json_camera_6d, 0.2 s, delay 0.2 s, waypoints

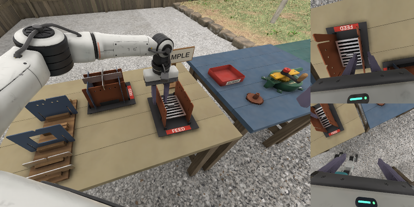R 360 5 244, 0 67 74, 97 19 -17, 128. L 21 -14 619, 0 67 74, -97 18 -17, 40. Head 15 48. Camera 1354, 0 -67 -74
{"right": {"position": [0.360, 0.005, 0.244], "rotation": [0.260, -0.717, 0.647, 0.966, 0.193, -0.174], "gripper": 0.128}, "left": {"position": [0.021, -0.014, 0.619], "rotation": [0.248, 0.718, -0.650, -0.969, 0.183, -0.167], "gripper": 0.040}, "head": [0.262, 0.836]}

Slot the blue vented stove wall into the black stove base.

{"right": {"position": [0.359, 0.004, 0.244], "rotation": [0.258, -0.718, 0.647, 0.966, 0.191, -0.173], "gripper": 0.128}, "left": {"position": [0.017, -0.057, 0.571], "rotation": [0.241, 0.717, -0.654, -0.970, 0.178, -0.163], "gripper": 0.040}, "head": [0.259, 0.836]}
